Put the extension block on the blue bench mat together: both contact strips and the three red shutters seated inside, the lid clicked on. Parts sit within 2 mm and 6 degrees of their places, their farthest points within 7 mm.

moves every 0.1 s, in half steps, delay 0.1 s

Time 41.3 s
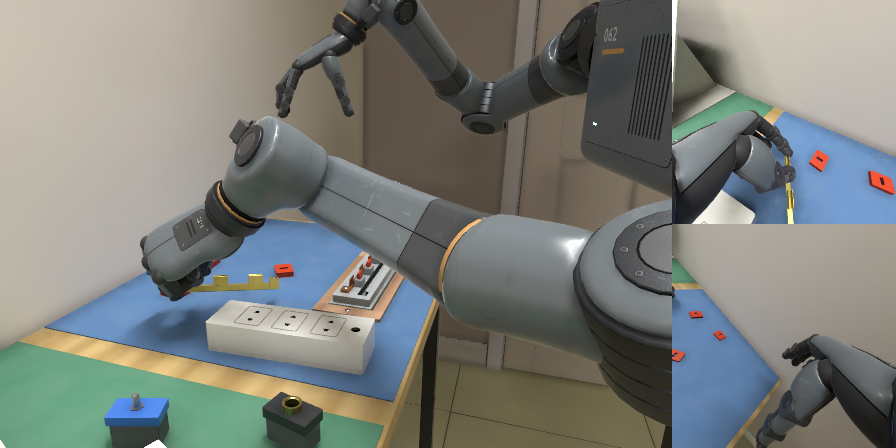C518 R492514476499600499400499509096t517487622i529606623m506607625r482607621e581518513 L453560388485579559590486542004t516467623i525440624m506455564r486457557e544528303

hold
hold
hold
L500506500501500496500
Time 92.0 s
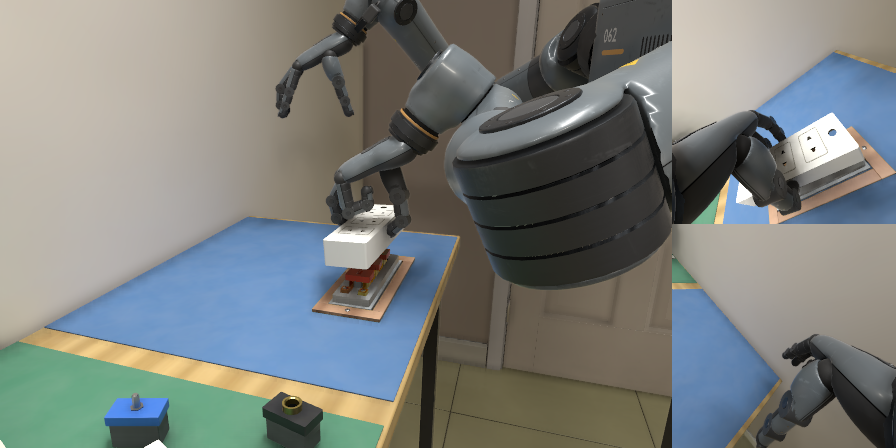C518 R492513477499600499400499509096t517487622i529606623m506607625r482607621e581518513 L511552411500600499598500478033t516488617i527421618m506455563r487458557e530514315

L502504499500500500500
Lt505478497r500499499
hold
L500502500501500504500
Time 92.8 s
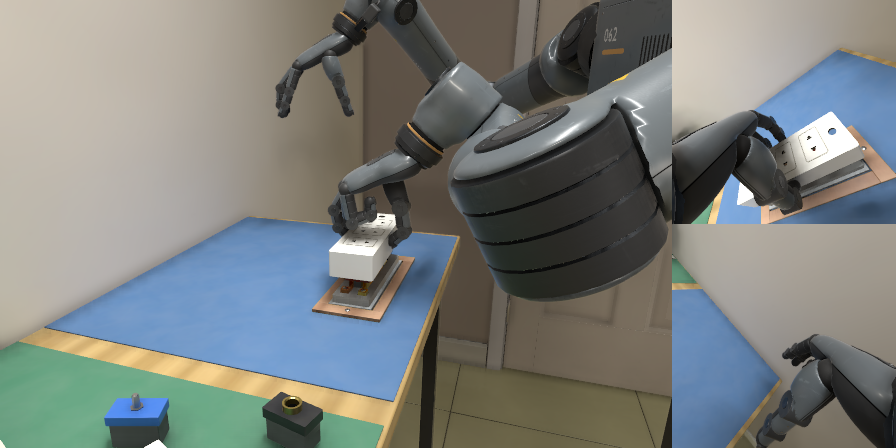C518 R492513476499600499400499509096t517487622i529606623m506607625r482607621e581518513 L511555411495600501598506480034t518489618i527421618m506455563r486457556e531516314

L500524500
L500520500
L500514500
L502512499
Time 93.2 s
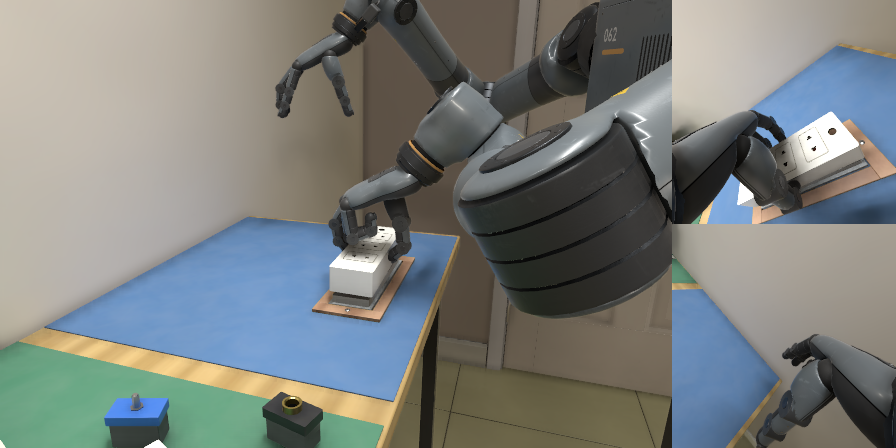C518 R492514476499600499400499509096t517487622i529606623m506607625r482607621e581518513 L511560411494600501598506480034t518489618i527421618m506455563r486457556e532518314

L502510499
L500508500
L498508501
L500508500
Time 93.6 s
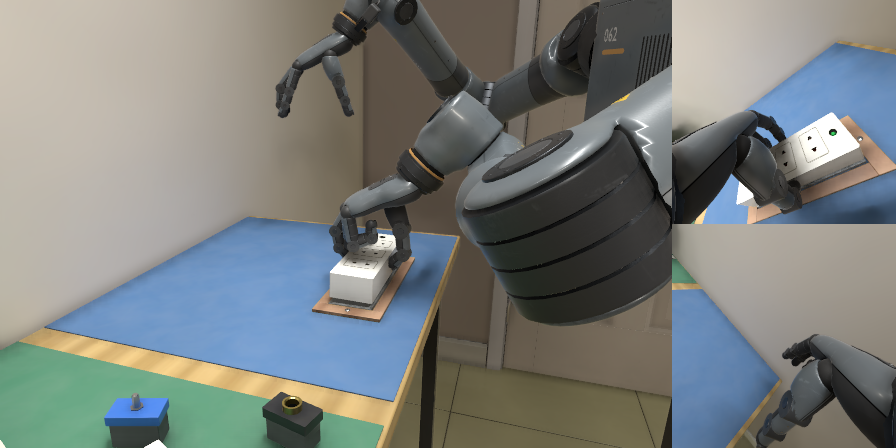C518 R492513476499600499400499509096t517487622i529606623m506607625r482607621e581518513 L511562411494600501598506480034t517488618i527421618m506455563r486457556e532519314

L500510500
L500512500
L500516500
L500520500e501502502
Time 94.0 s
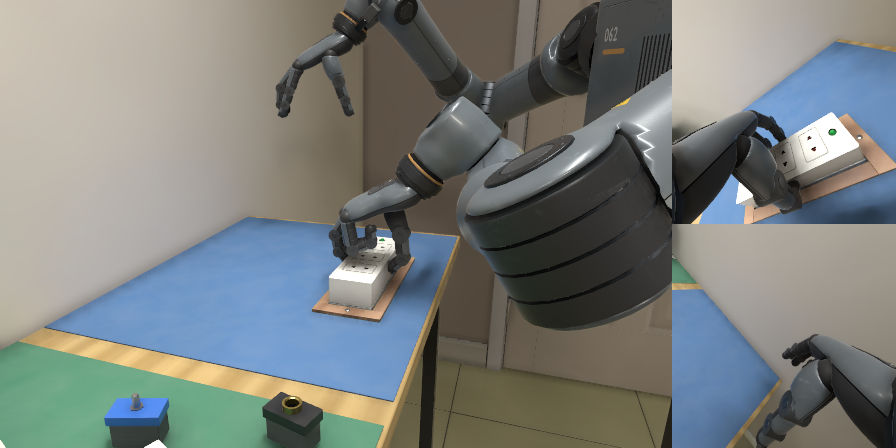C518 R492513476499600499400499509096t517487622i529606623m506607625r482607621e581518513 L511564411494600501598506480034t517488618i527421618m506455563r486457556e532520314

L499524498e501502502
L499528498
L499530498t502478496i499519496
L499530498497498499500
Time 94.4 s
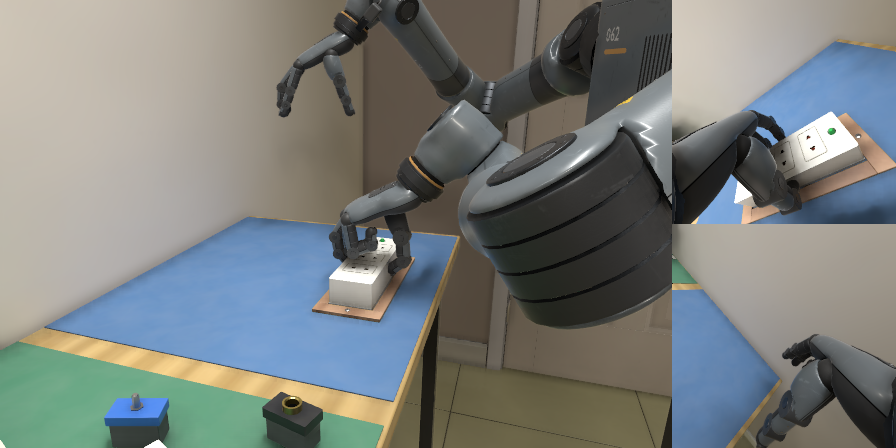C518 R493513476499600499400499509096t517487622i529606623m506607625r482607621e581518513 L511564411494600502598506480033t517488616i527421617m506455563r486457556e532519314

hold
hold
hold
L499516496t501489500i499510499
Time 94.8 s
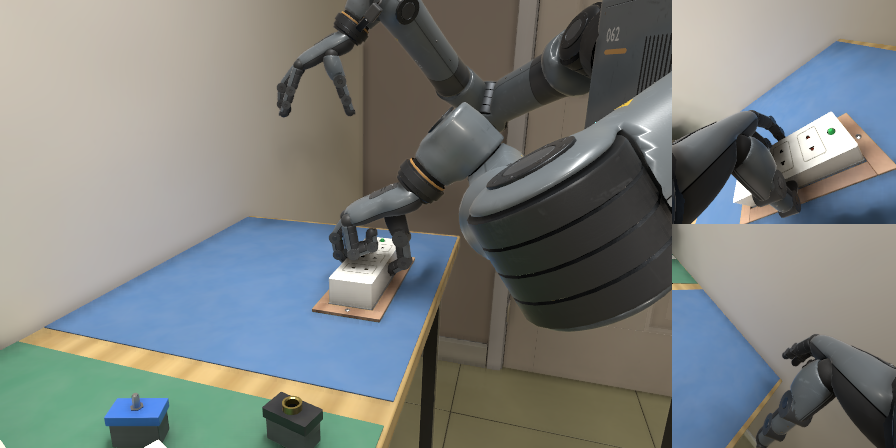C518 R493513476499600499400499509096t517487622i529606623m506607625r482607621e581518513 L511565411493600502598507481033t515488615i527421617m506455563r486457556e532520314

L499506498t500500501i500501500
L499502498t500501501i500500502
L499498498t500501502i500499503
L501490497t500501504i500499504
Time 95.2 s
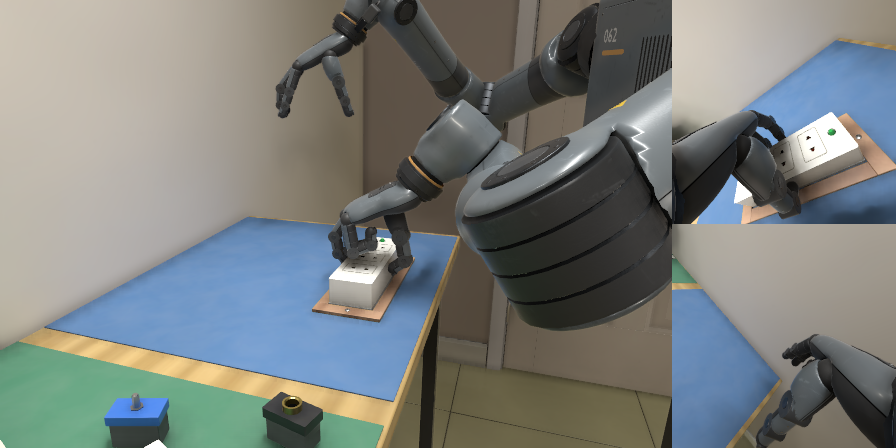C518 R492514476499600499400499509096t517487622i529606623m506607625r482607621e581518513 L511564411494600501598506480037t515490616i527419619m506455563r486457556e532520314

L501480497t500501504i500498505
L499452498t500506506i500493506m500501504r500502504e489478499
L499426496t501506504i501492504m500500506r500503506e485468500
L498414486m500499507r500502507e487462492
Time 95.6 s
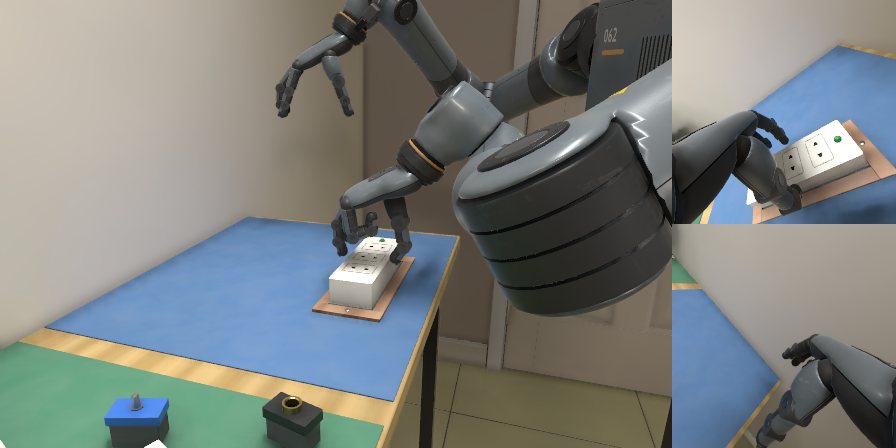C518 R492513476499600499400499509096t517487622i529606623m506607625r482607621e581518513 L511557411494600501598506480043t515494622i527413625m506456565r487458558e531517314

L497416471499500498500t501502501m500500506r500501506
L495426451499500496500t501502500i500499499m500500505r500500504
L494436439498500494500m500501504r500500503
L496446439e529506451
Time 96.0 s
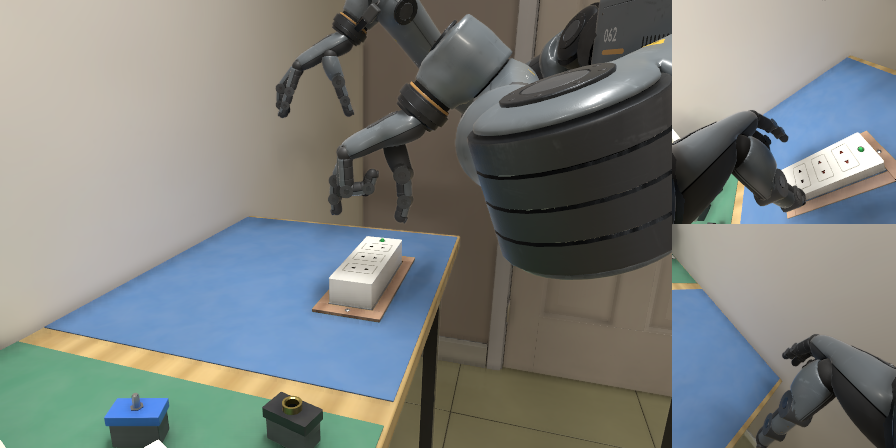C518 R492513476499600499400499509096t517487622i529606623m506607625r482607621e581518513 L510538401497600501598503480049t517498623i528409625m506456573r487460566e531508306

L495452445499502496500t500501500i500499500e550594491
L495460449e560642532
L494470454499498496500e555626550
L496482468e536576543
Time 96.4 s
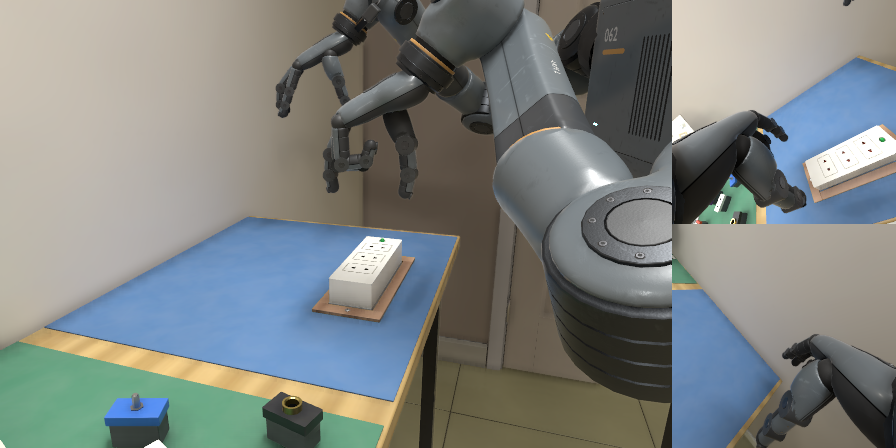C518 R492513476499600499400499509096t517487622i529606623m506607625r482607621e581518513 L509529390499600501598501480050t517499623i528408625m506456574r487460566e542530309

L498492486e513530523
hold
hold
hold
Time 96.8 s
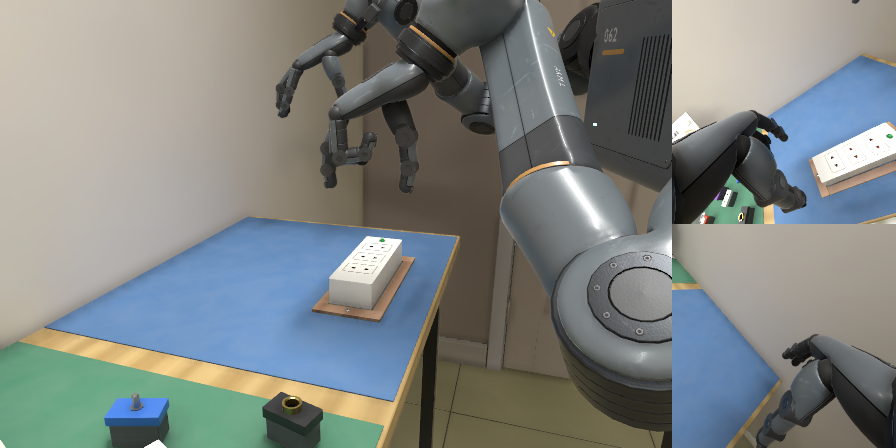C518 R492513476499600499400499509096t517487622i529606623m506607625r482607621e581518513 L509528388500600500598500480050t517499623i528408625m506456574r487460566e544534312

hold
hold
hold
hold
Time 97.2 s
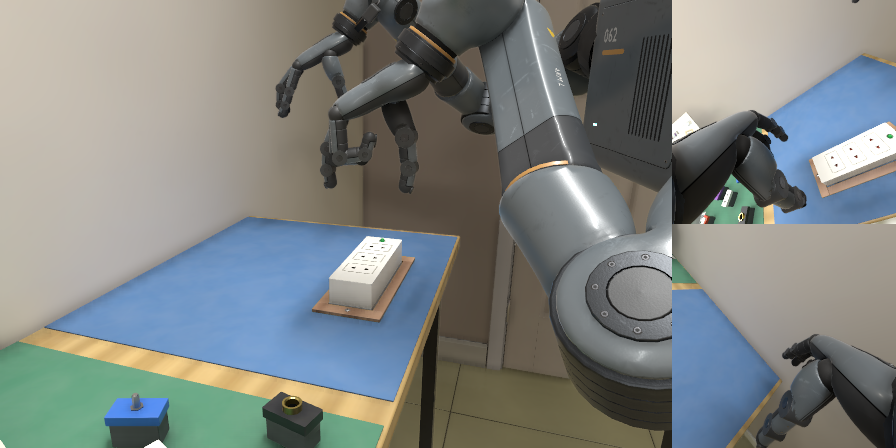C518 R492513476499600499400499509096t517487622i529606623m506607625r482607621e581518513 L509528388500600500598500480050t517499623i528408625m506456574r487460566e544534312

hold
hold
hold
hold
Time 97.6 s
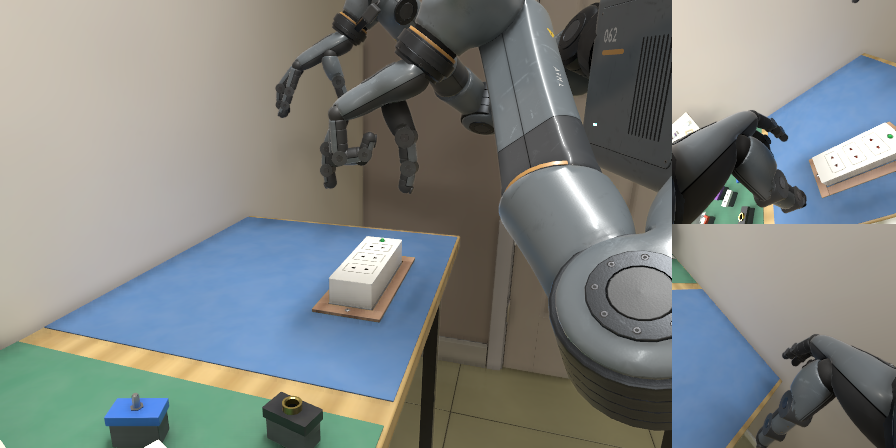C518 R492513476499600499400499509096t517487622i529606623m506607625r482607621e581518513 L509528388500600500598500480050t517499623i528408625m506456574r487460566e544534312

done
